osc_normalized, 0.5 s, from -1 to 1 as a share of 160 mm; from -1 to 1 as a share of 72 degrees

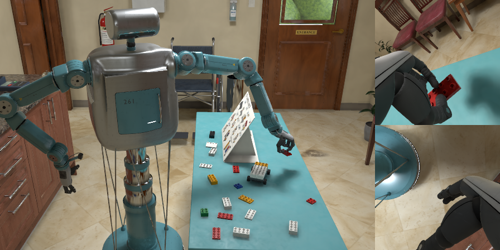R -3 -303 766, -73 41 -55, 45 -33 -83, 96, tips 15 -12 123, 21 106 124, 4 106 125. L 215 724 813, 0 0 -100, 10 -99 0, 8, tips 18 -31 107, 18 -62 108, 6 -45 63. Base. Camera 1604 -345 1707, -85 33 -40, 36 93 0

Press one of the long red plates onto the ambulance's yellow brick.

[0.000, 0.000, 0.000, 0.000, 0.000, 0.000, -1.00, 0.000, 0.000, 0.000, 0.000, 0.000, 0.000, 0.000, 0.000, 0.000, 0.000, 0.000, 0.000, 0.000, 0.000, 0.000, 1.00, 0.000, 0.000, 0.000, 0.000, 0.000, 0.000, 0.000, 0.000, 0.000, 0.556, -0.333, 0.079]
